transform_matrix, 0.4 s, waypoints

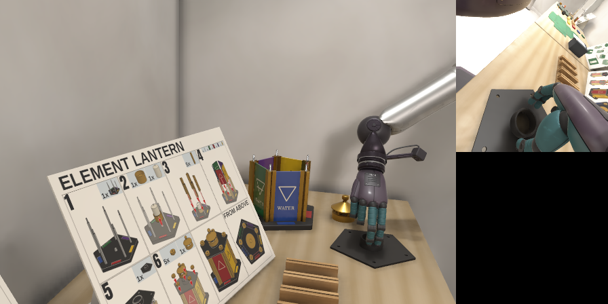R 292 -115 838, 0 0 -100, 5 100 0, 63, tips 15 8 124, 24 86 126, 7 86 125, -10 40 66, -22 39 60. Base. Camera 432 821 1255, 20 -94 -26, -98 -21 3
matrix: -0.999 0.053 -0.002 0.292 0.053 0.999 0.004 -0.115 0.002 0.004 -1.000 0.838; gripper: 0.063; thumb: 0.015 0.008 0.124; index: 0.024 0.086 0.126; middle: 0.007 0.086 0.125; ring: -0.010 0.040 0.066; little: -0.022 0.039 0.060
base: 0.000 0.000 0.000

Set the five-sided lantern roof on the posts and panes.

matrix: -0.999 0.053 0.000 0.292 0.053 0.999 0.003 -0.115 0.000 0.003 -1.000 0.821; little: -0.022 0.039 0.059
